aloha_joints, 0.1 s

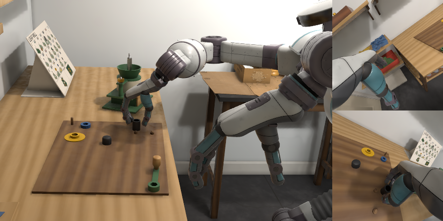R joints 116 51 -80 119 48 -95 89, 740 -200 48, 0 0 -100, 91 -42 0, 40, tips 21 28 153, 33 88 155, 9 88 154. L joints 37 75 43 112 81 -100 12, 546 602 289, 0 0 -100, -100 0 0, 119, tips 21 13 152, 30 -130 154, 6 -130 154. Torso joints 285. Base. Camera 714 1248 665, -5 -93 -37, -100 4 5
[0.642, 1.315, 0.749, 1.960, 1.417, -1.741, 0.213, 1.00, 0.021, 0.013, 0.152, 0.030, -0.130, 0.154, 0.006, -0.130, 0.154, 2.018, 0.893, -1.402, 2.074, 0.842, -1.656, 1.549, 0.33, 0.021, 0.028, 0.153, 0.033, 0.088, 0.155, 0.009, 0.088, 0.154, 0.285, 0.000, 0.000, 0.000]

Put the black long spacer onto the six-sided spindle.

[0.641, 1.315, 0.749, 1.960, 1.417, -1.741, 0.213, 1.00, 0.021, 0.013, 0.152, 0.030, -0.130, 0.154, 0.006, -0.130, 0.154, 2.018, 0.892, -1.401, 2.075, 0.842, -1.656, 1.549, 0.21, 0.022, 0.037, 0.153, 0.033, 0.079, 0.155, 0.009, 0.080, 0.154, 0.285, 0.000, 0.000, 0.000]
